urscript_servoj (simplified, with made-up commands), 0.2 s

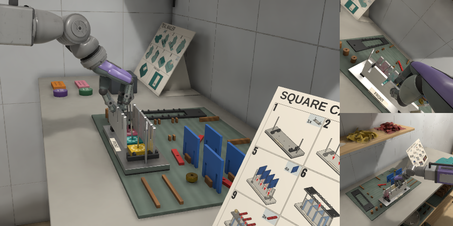R joints -14 84 49 -11 -48 18, 673 141 929, 0 0 -100, 100 1 0, 1, tips 15 39 121, 21 55 121, 4 54 122, -13 51 119, -28 53 107. Torso joints 690. Base. Camera 373 -748 1229, 43 84 -32, 90 -44 4
servoj([-0.2393, 1.4576, 0.049, -0.1894, -0.8340, 0.3163])
rq_move(252)
set_thumb([0.015, 0.039, 0.121])
set_index([0.021, 0.055, 0.121])
set_middle([0.004, 0.054, 0.122])
set_ring([-0.013, 0.051, 0.119])
set_little([-0.028, 0.053, 0.107])
set_torso([0.690])
set_base([0.000, 0.000, 0.0000])

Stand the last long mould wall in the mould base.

servoj([-0.2387, 1.4549, 0.050, -0.1895, -0.8310, 0.3164])
rq_move(255)
set_thumb([0.016, 0.056, 0.114])
set_index([0.021, 0.044, 0.117])
set_middle([0.004, 0.051, 0.120])
set_ring([-0.012, 0.048, 0.118])
set_base([0.000, 0.000, -0.0001])
